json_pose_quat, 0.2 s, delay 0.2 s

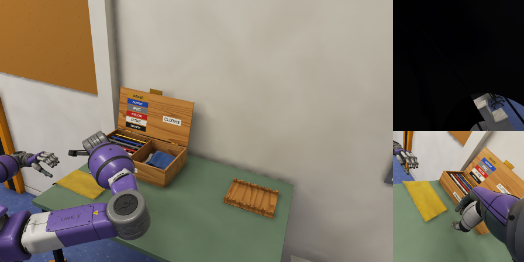R 511 -146 153, 7 4 -100, 88 48 8, 26, tips 15 26 124, 21 67 125, 4 68 125, -12 67 121. L 547 216 7, 4 -91 -41, -2 41 -91, 58, tips 15 -10 124, 21 -83 125, 4 -83 125, -13 -84 122. Base. Camera -154 -777 787, 83 33 -46, 40 -91 6
{"right": {"position": [0.511, -0.146, 0.153], "rotation": [0.022, 0.511, 0.859, 0.036], "gripper": 0.026, "thumb": [0.015, 0.026, 0.124], "index": [0.021, 0.067, 0.125], "middle": [0.004, 0.068, 0.125], "ring": [-0.012, 0.067, 0.121]}, "left": {"position": [0.547, 0.216, 0.007], "rotation": [0.011, -0.018, 0.839, -0.543], "gripper": 0.058, "thumb": [0.015, -0.010, 0.124], "index": [0.021, -0.083, 0.125], "middle": [0.004, -0.083, 0.125], "ring": [-0.013, -0.084, 0.122]}, "base": [0.000, 0.000, 0.000]}

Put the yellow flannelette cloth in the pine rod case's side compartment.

{"right": {"position": [0.511, -0.146, 0.152]}, "left": {"position": [0.548, 0.203, 0.003], "rotation": [0.010, -0.017, 0.840, -0.542], "index": [0.021, -0.084, 0.125], "middle": [0.004, -0.084, 0.125]}}
